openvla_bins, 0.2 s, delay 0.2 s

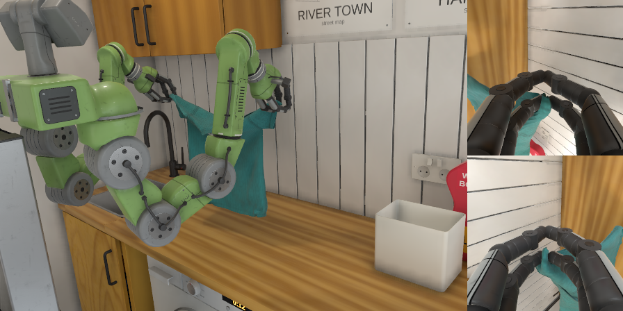R 136 -145 1183, 52 42 74, -42 88 -21, 0, tips 18 -4 147, 18 6 148, -18 10 147, -18 -6 149. L -233 -214 1532, 64 42 64, 35 -90 25, 0, tips 18 3 147, 18 -6 149, -18 -5 148, -18 10 148. Base. Camera 1567, -8 -96 -27

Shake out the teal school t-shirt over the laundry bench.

128 128 128 129 128 127 0 128 128 128 128 128 128 128 128 128 128 128 128 128 128 128 128 128 128 1 128 128 128 128 128 128 128 128 128 128 128 128 128 128 128
